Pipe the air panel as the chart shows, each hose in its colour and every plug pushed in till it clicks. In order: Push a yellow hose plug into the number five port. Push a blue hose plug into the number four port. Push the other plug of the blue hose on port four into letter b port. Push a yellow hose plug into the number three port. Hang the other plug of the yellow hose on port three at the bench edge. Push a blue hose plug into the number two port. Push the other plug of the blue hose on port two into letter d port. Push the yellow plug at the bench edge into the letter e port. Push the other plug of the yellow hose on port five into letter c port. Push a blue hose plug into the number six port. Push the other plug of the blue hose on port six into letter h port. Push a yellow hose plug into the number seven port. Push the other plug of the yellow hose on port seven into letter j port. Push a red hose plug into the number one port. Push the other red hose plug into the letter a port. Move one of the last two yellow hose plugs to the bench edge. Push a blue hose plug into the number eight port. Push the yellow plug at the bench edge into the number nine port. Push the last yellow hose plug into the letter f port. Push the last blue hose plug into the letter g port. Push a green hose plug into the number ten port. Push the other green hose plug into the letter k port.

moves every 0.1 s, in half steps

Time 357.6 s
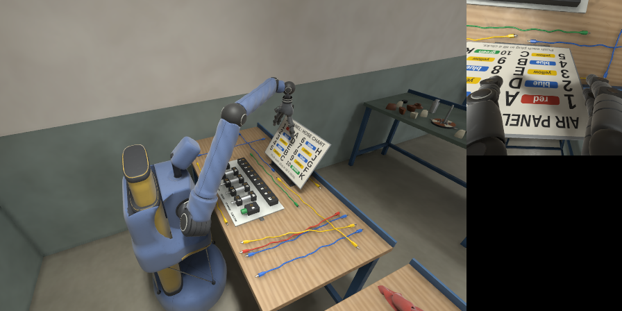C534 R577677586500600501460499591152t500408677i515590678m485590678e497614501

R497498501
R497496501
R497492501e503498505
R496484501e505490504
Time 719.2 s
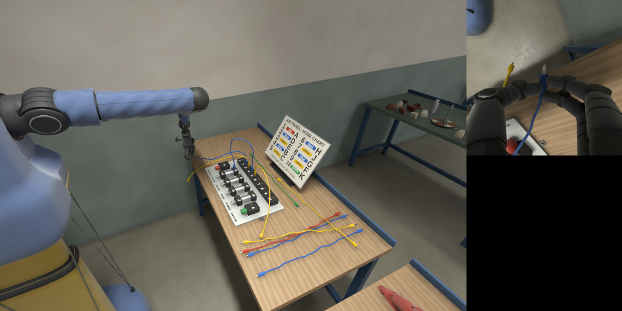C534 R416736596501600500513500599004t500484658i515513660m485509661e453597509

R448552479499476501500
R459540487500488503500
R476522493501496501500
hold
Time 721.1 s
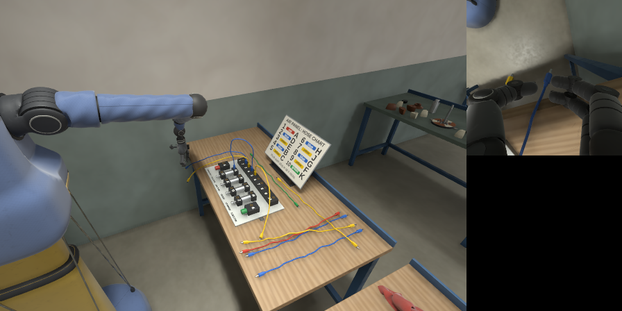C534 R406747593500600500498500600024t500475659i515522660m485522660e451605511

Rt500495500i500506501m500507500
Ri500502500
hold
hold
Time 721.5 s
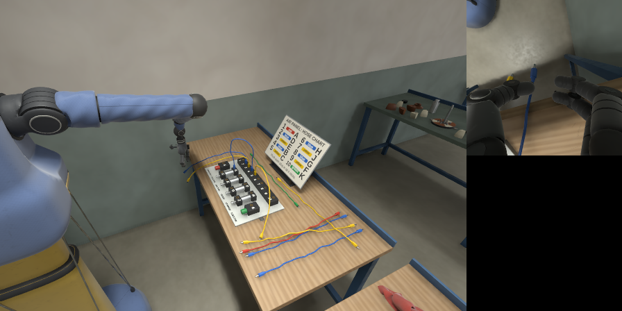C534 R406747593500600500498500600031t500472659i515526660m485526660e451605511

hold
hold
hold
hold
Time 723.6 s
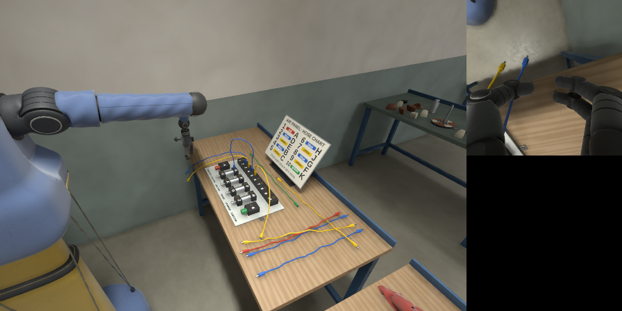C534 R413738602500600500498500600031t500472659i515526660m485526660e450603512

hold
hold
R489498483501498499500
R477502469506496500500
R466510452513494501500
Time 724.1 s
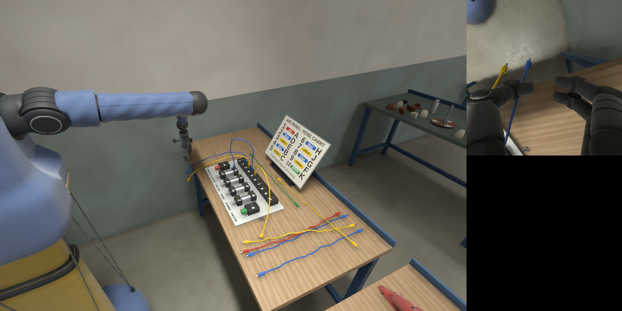C534 R410739599500600502496498600031t500472659i515526660m485526660e451601511

R460516441521490504500
R460524438528486506500
R463534441533484507500
R467546448534482508500
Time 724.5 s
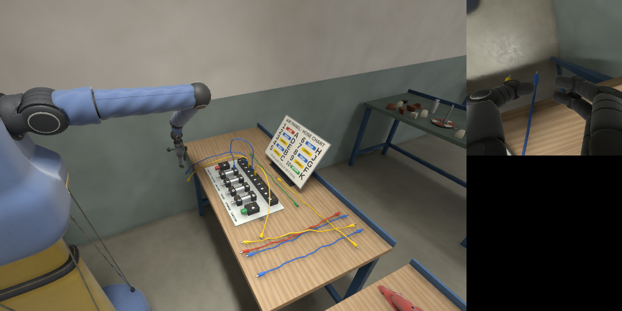C534 R402745588496598521487478597031t500472659i515526660m485526660e457590505

R477556458534482506500
R493564473533484504500
R507568484530488504500
R518554499520492503500
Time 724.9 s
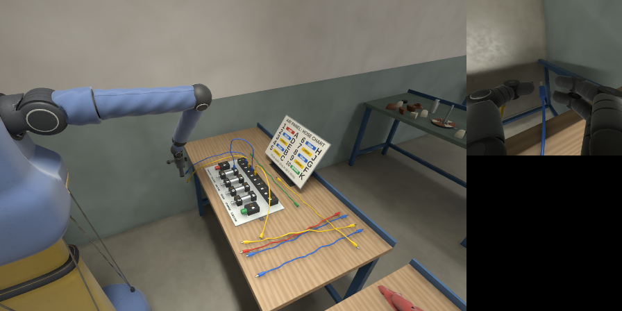C534 R401759583491591540478459589031t500472659i515526660m485526660e458591502

R521534504511496503500
R516514507
R506504500
hold
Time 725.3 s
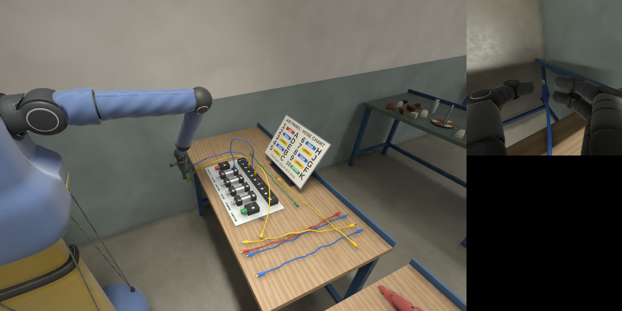C534 R404762585490590542477457587031t500472659i515526660m485526660e458594502

hold
hold
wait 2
R513502507501498501500
R524506516500498503500
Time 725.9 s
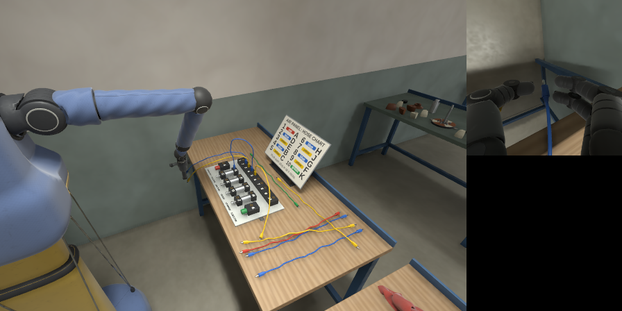C534 R405762585489590543477456587031t500472659i515526660m485526660e458594502

R525508514500498503500
R517506508
R508502503501500501500
hold
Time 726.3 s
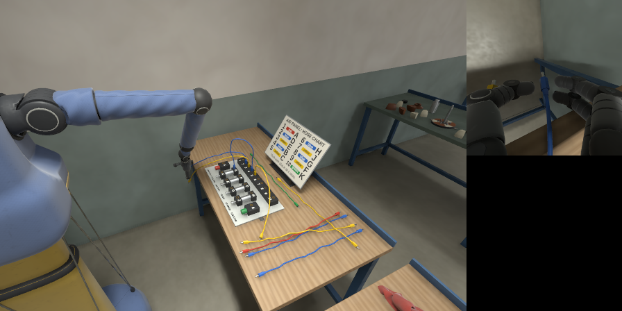C534 R409764588487590542477456587031t500472659i515526660m485526660e457595502

hold
hold
Rt500506500i500496500m500496500
Ri500495500m500495500
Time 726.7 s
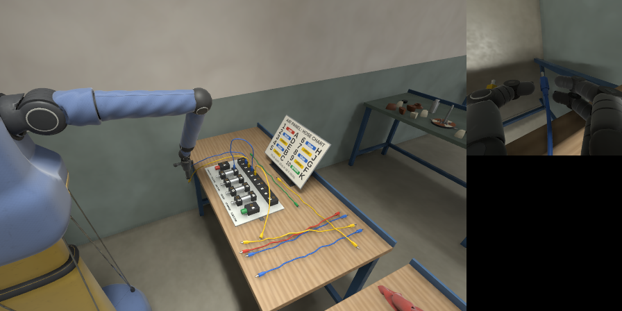C534 R409764588487590543477456587029t500474659i515525660m485525660e457595502

Rt500505500i500495500
Rt500503500i500495500m500495500
Rt500502500i500495500m500495500
Rt500502500i500495500m500495500
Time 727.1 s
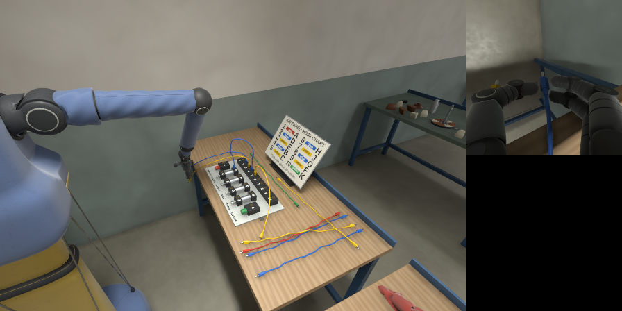C534 R409764588487590543477456587017t500479659i515519660m485519660e457595502

Rt500503500i500495500m500495500
Rt500504500i500495500m500495500
Rt500504500
Rt500504500
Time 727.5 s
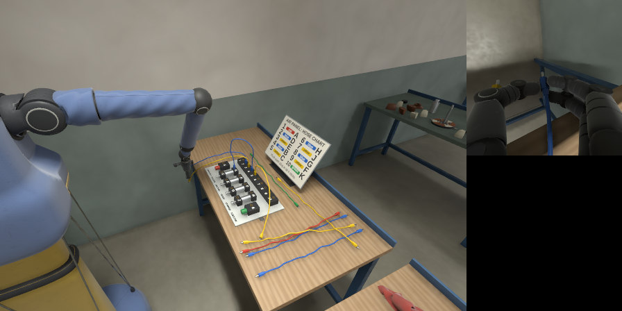C534 R409764588487590543477456587008t500483659i515513660m485513660e457595502

Rt500503498i500497499m500497499
Rt500509494i500491496m500492496
Rt500514490i500487493m500487493
Rt500511493i500490494m500491495
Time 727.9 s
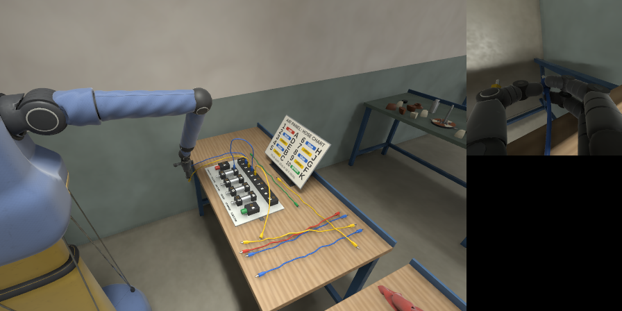C534 R409764588487590543477456587001t500487657i515510659m485510659e457595502

Rt500507497i500494498m500494498
Rt500502501i500499502m500497501
Rt500500501i500501502m500498501
Rt500500502i500501502m500498501
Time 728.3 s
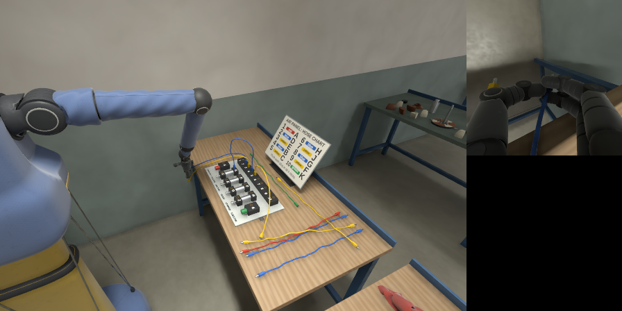C534 R409764588487590543477456587000t500491656i515504657m485506658e457595502

Rt500500501m500499500
Rt500499501m500499500
Ri500501501m500499500
Rt500499501
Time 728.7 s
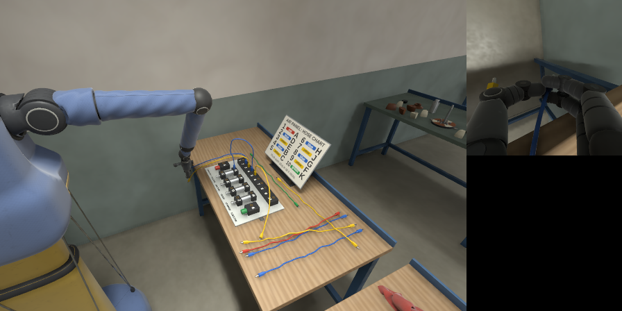C534 R409764588487590543477456587000t500490657i515505659m485506659e457595502

hold
Ri500501501
hold
Rt500496501i500508501m500507501
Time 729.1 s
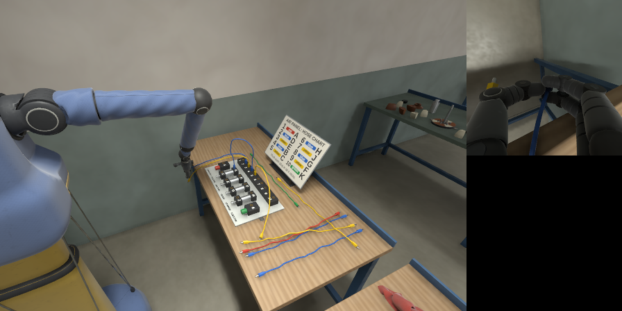C534 R409764588487590543477456587000t500490658i515505659m485506659e457595502

Ri500510501m500508501
Ri500510501m500509501
Rt500490500i500516500m500515499
Rt500486502i500520500m500519499
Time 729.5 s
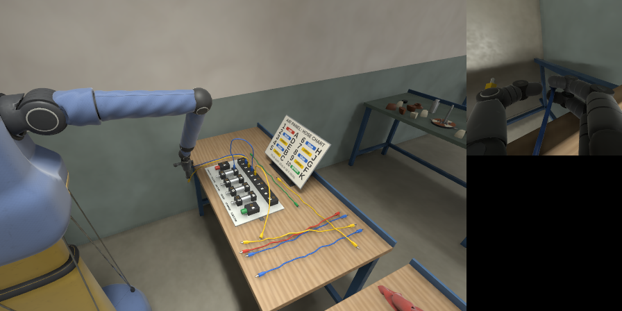C534 R409764588487590543477456587010t500484659i515517660m485517660e457595502

Rt500488501i500518500m500518499
Rt500494500i500512500m500512499
hold
Ri500502500m500501499
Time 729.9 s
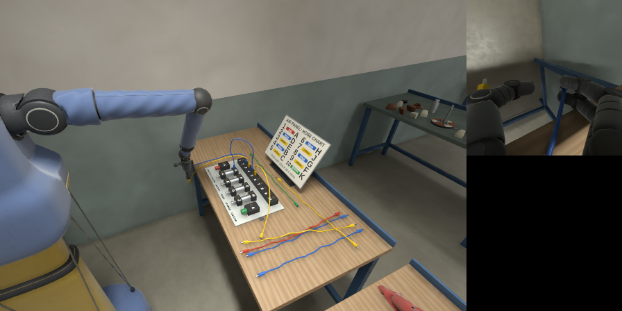C534 R409764588487590543477456587040t500473659i515535659m485535659e457595502

Ri500498500m500497500
Ri500496501m500495501
Ri500495501m500494501
Ri500495501m500494501
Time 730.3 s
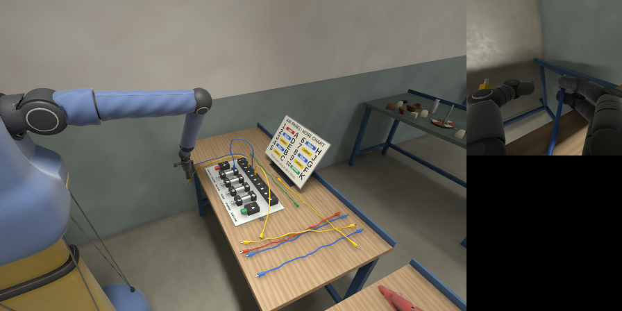C534 R409764588487590543477456587036t500473659i515531660m485531660e457595502

Ri500495501m500494500
Ri500496500m500495499
Ri500497500m500496499
hold
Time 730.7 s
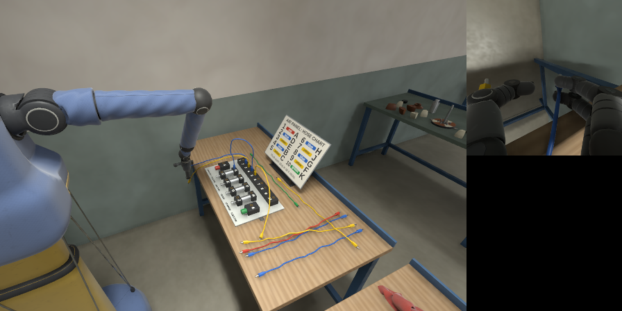C534 R409764588487590543477456587030t500473659i515526660m485526660e457595502

hold
hold
hold
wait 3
Ri500501501
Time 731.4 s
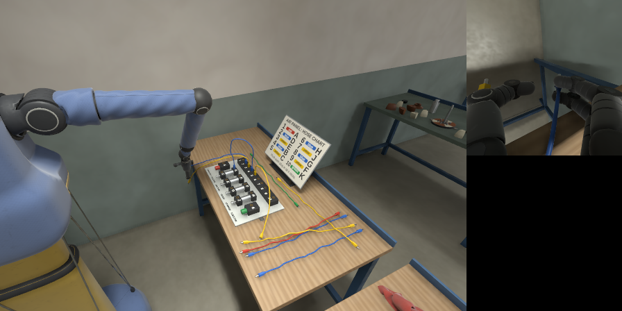C534 R409764588487590543477456587030t500473659i515525660m485525660e457595502

hold
Rm500501500
Ri500501500
hold
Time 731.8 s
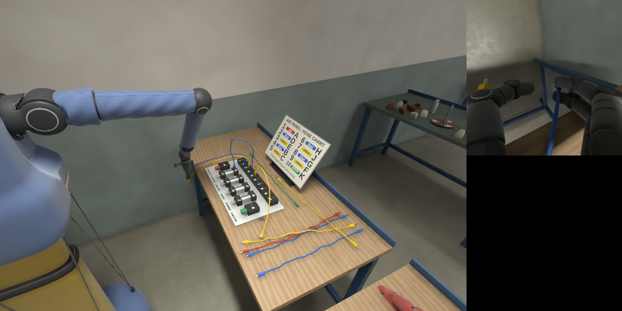C534 R409764588487590543477456587030t500473659i515525660m485526660e457595502

Ri500502500
hold
Rm500512498
Rm500522505
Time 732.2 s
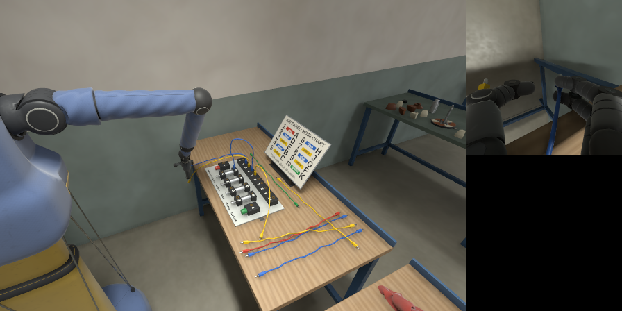C534 R409764588487590543477456587032t500473659i515527660m485528660e457595502

Rm500522505
Rm500517504
Rm500502505
Rm500492506
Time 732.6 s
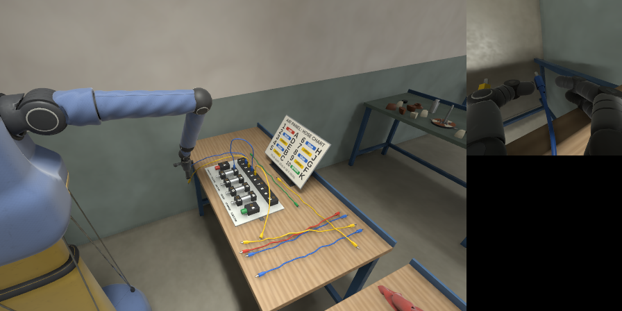C534 R409764588487590543477456587044t500473659i515527660m485551666e457595502

Rm500491506
Rm500494505
Rm500499505
Rm500502504
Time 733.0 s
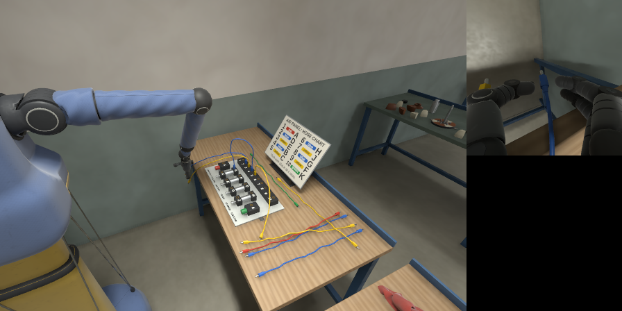C534 R409764588487590543477456587040t500473659i515527660m485543673e457595502

Rm500504504
Rm500505503
hold
hold
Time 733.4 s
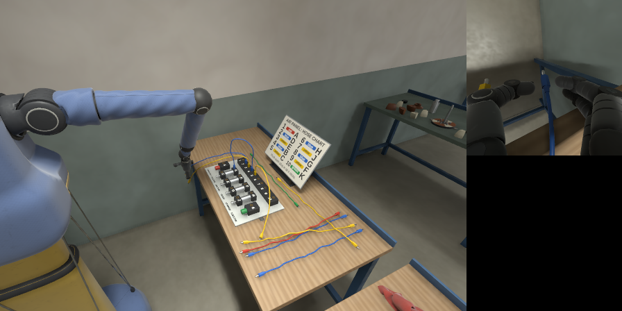C534 R409764588487590543477456587042t500473659i515527660m485548678e457595502

hold
hold
hold
hold
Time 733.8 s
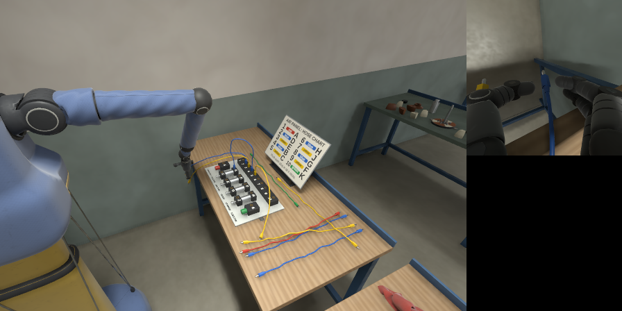C534 R409764588487590543477456587042t500473659i515527660m485549678e457595502

hold
Rt500497500i500499500m500492491
Rt500500499m500488486
Rt500501500m500487485
Rm500489490
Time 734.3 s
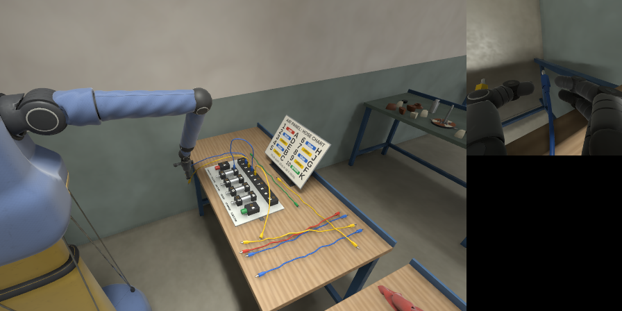C534 R409764588487590543477456587036t500472658i515526660m485536665e457595502

Rm500490495
hold
Rm500496500
hold
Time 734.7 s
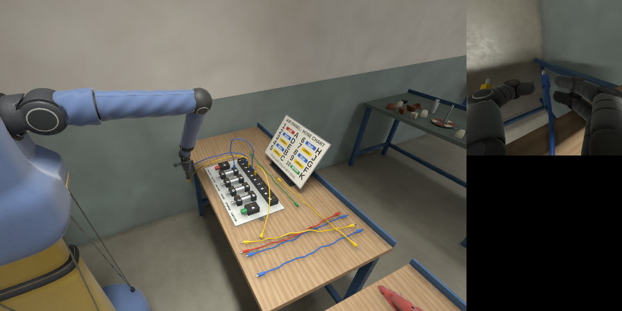C534 R409764588487590543477456587031t500473659i515526660m485526660e457595502

hold
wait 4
R496502501500500494500
R494506506499500490500
hold
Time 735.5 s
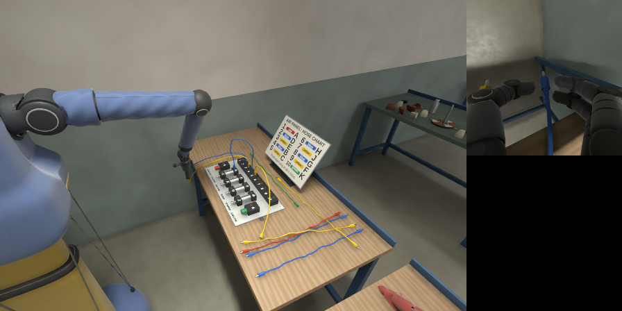C534 R408766589491590542476457587030t500473659i515526660m485526660e457597502

hold
hold
hold
Rt500504500i500495500m500495500
hold
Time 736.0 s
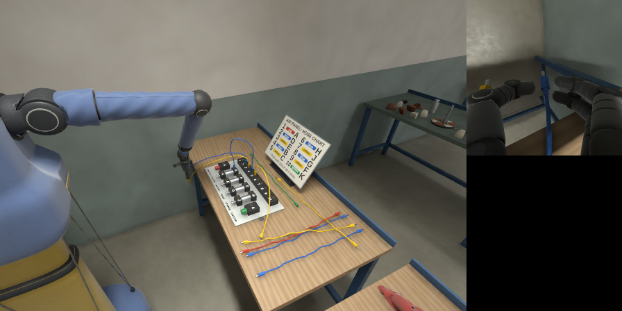C534 R408766589491590542476457587029t500474659i515525660m485525660e457598502

Ri500495500m500495500
Rt500503500i500495500m500495500
Rt500503500i500495500m500495500
Rt500503500i500495500m500495500
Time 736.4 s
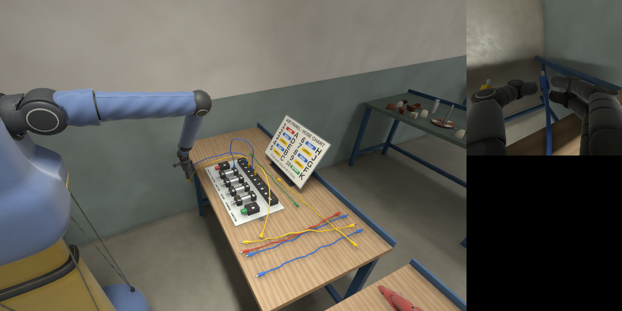C534 R408766589491590542476457587018t500478659i515518660m485518660e457598502

Rt500504499i500495500m500495500
Rt500504499i500495500m500495500
Rt500504500
Rt500504500
